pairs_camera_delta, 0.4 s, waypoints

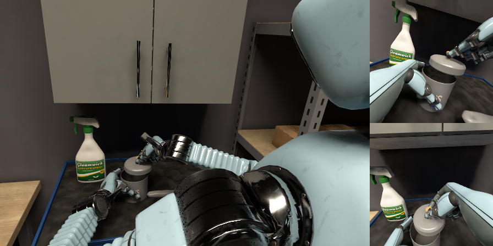R -157 123 831, -72 65 25, 0 -37 93, 0, tips 18 72 127, 17 103 127, 6 62 80, -10 65 58, -22 63 51. L -192 229 849, 65 44 62, 46 42 -78, 91, tips 16 -36 130, 25 -143 128, 6 -143 127, -11 -138 123, -28 -141 106. Camera 580, 8 -93 -36

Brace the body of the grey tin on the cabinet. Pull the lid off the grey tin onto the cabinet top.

R: position x=+83 y=-25 z=+87 rotation rx=-1.1 ry=+16.8 rz=+6.8 thumb thumb_x=-2 thumb_y=+7 thumb_z=-2 index index_x=+2 index_y=-9 index_z=-2 middle middle_x=+1 middle_y=+0 middle_z=-5 ring ring_x=+0 ring_y=+1 ring_z=+0 little little_x=+1 little_y=+0 little_z=+0 | L: position x=+0 y=+0 z=+0 grip=-15 thumb thumb_x=+0 thumb_y=-8 thumb_z=+1 index index_x=-1 index_y=+8 index_z=+1 middle middle_x=+0 middle_y=+6 middle_z=+1 ring ring_x=+0 ring_y=+1 ring_z=+0 little little_x=+0 little_y=+0 little_z=+0
